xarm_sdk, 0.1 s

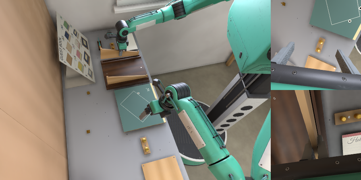R 651 -290 81, 9 2 -100, 25 -97 0, 9. L 482 237 254, 34 -1 -94, -88 -36 -31, 98. Base. Camera 588 581 1019, -4 -53 -85, -100 0 4
right.set_servo_cartesian([651.5, -290.1, 80.5, 179.7, -5.5, 14.7])
right.set_gripper_position(67)
left.set_servo_cartesian([482.0, 237.1, 254.0, -161.7, -7.5, -69.9])
left.set_gripper_position(759)
base.move(0.0, 0.0, 0.0)

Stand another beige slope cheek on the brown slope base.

right.set_servo_cartesian([651.4, -290.8, 77.0, 179.7, -5.5, 14.7])
right.set_gripper_position(0)
left.set_servo_cartesian([482.0, 237.0, 253.8, -161.7, -7.5, -69.9])
base.move(-0.2, 0.0, 0.0)
